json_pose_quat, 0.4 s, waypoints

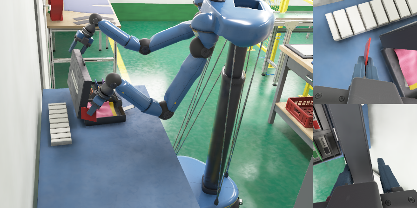R 782 -56 262, 47 23 -85, 77 37 53, 52. L 575 358 138, 50 -5 -87, -11 -99 0, 6. Base. Camera 139 1868 1102, 7 -86 -50, -99 -12 8
{"right": {"position": [0.782, -0.056, 0.262], "rotation": [0.146, 0.511, 0.815, 0.231], "gripper": 0.052}, "left": {"position": [0.575, 0.358, 0.138], "rotation": [0.014, 0.964, -0.053, 0.259], "gripper": 0.006}, "base": [0.000, 0.000, 0.000]}

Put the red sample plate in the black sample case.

{"right": {"position": [0.820, -0.038, 0.260], "rotation": [0.154, 0.510, 0.810, 0.247]}, "left": {"position": [0.558, 0.349, 0.138], "rotation": [0.024, 0.962, -0.090, 0.258], "gripper": 0.003}}
